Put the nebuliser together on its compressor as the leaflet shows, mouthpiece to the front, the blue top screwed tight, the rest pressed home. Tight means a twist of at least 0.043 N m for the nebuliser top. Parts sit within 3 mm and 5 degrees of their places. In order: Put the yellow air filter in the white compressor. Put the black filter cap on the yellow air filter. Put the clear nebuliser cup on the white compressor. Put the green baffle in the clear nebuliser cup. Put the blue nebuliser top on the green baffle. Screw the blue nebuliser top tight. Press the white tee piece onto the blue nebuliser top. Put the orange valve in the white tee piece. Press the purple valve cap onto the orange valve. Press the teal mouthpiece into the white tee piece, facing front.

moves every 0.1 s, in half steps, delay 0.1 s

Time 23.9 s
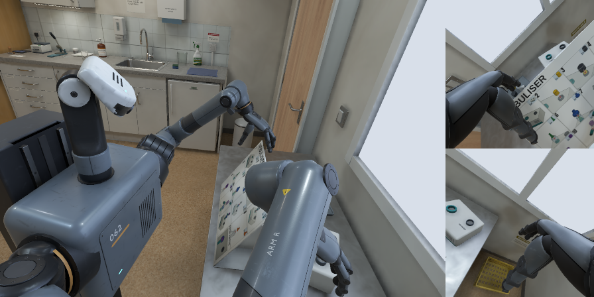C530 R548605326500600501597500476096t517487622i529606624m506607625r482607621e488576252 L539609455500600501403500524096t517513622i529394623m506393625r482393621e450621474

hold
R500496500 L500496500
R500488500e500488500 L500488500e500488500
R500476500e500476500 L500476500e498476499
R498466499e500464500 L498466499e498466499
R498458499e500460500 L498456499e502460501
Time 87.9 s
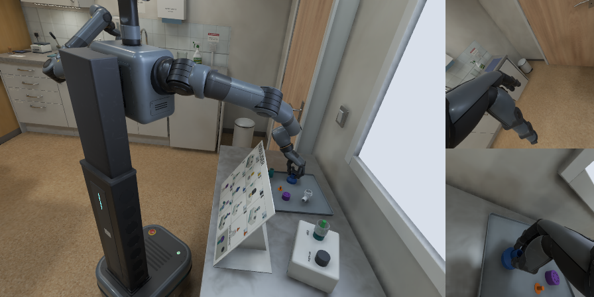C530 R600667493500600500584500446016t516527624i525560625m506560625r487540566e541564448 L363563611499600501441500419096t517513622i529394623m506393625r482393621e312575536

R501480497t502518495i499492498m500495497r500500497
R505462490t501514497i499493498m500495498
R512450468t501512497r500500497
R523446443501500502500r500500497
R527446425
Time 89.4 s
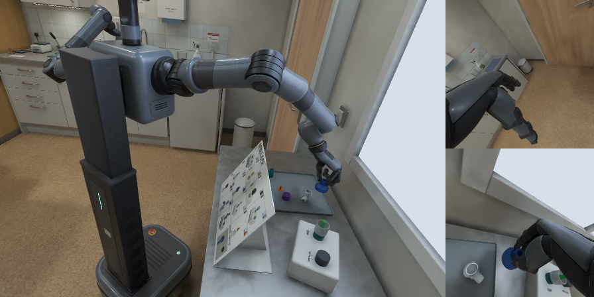C530 R609633436500600500585500447014t517530623i525560625m506561624r487542557e528532414 L364563611499600501441500419096t517513622i529394623m506393625r482393621e312575536

R482466400501500502500
R477468402
R472470400e458462476
R466476402e458468476
R461482406e459472480
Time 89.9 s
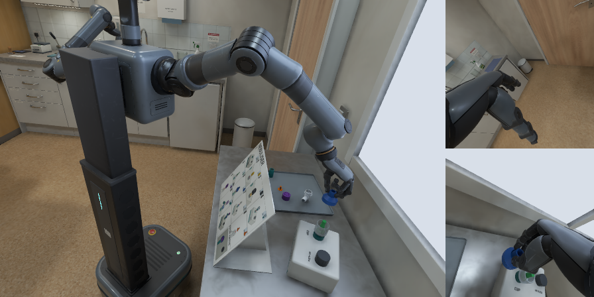C530 R603624409500600500585500447014t517530623i525560625m506561624r487542557e517519407 L363563611499600501441500419096t517513622i529394623m506393625r482393621e312575536

R459490413
R462500428
R475512458t500512497r500501499
R490520484
R499518498
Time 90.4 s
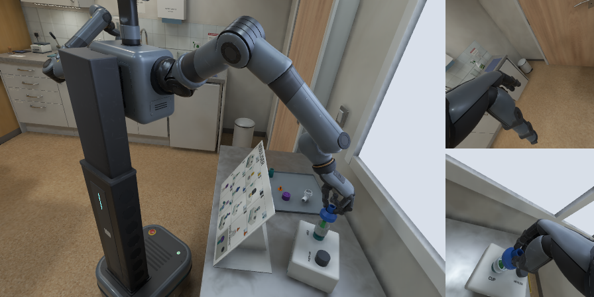C530 R594624391500600501585500447014t516530623i525559625m506561624r486543557e509514404 L363563611500600501441500419096t517513622i529394623m506393625r482393621e312575536

R502508499
R500502500t502512497
hold
R498500501
hold
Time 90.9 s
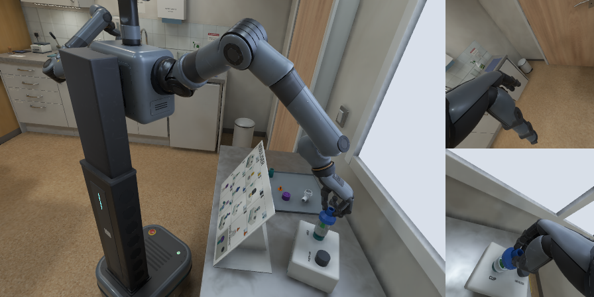C530 R594626391500600500585500447014t516530623i525559625m506561624r486543556e511515404 L363563611499600501441500419096t517513622i529394623m506393625r482393621e312575536

hold
R499510503
R498522505
R499528503498498501500
R500528500
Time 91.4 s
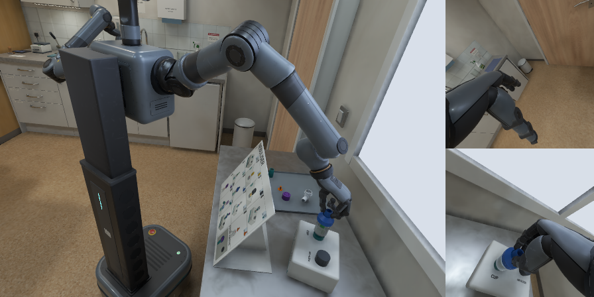C530 R594629391500600500585500447014t516530623i525559625m506561624r486543556e512516405 L363563611499600501441500419096t517513622i529394623m506393625r482393621e312575536

R498528501
R497524499
R498514501
Rt502513496m500494498
Rt502515495i499492497m500494497
